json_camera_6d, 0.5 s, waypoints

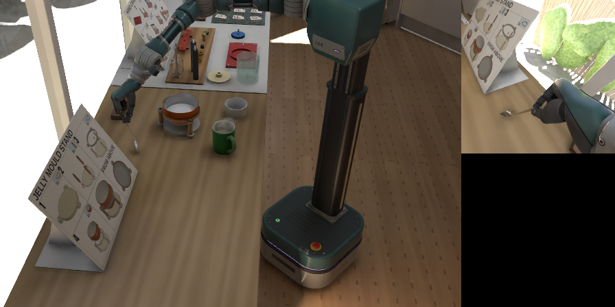R -363 -119 1839, 3 95 32, -88 18 -44, 0, tips 15 41 125, 16 52 126, 6 45 62, -10 43 56, -22 42 51. Base. Camera 1168, 2 -78 -63
{"arm": {"position": [-0.363, -0.119, 1.839], "rotation": [0.475, 0.266, -0.839, -0.880, 0.176, -0.442], "gripper": 0.000, "thumb": [0.015, 0.041, 0.125], "index": [0.016, 0.052, 0.126], "middle": [0.006, 0.045, 0.062], "ring": [-0.010, 0.043, 0.056], "little": [-0.022, 0.042, 0.051]}, "base": [0.000, 0.000, 0.000]}

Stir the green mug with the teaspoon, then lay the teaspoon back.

{"arm": {"position": [-0.388, -0.101, 1.875], "rotation": [0.424, 0.315, -0.849, -0.891, 0.311, -0.330], "gripper": 0.000, "thumb": [0.018, 0.058, 0.119], "index": [0.020, 0.034, 0.118], "middle": [0.006, 0.045, 0.062], "ring": [-0.010, 0.043, 0.056], "little": [-0.022, 0.042, 0.051]}, "base": [0.000, 0.000, 0.000]}
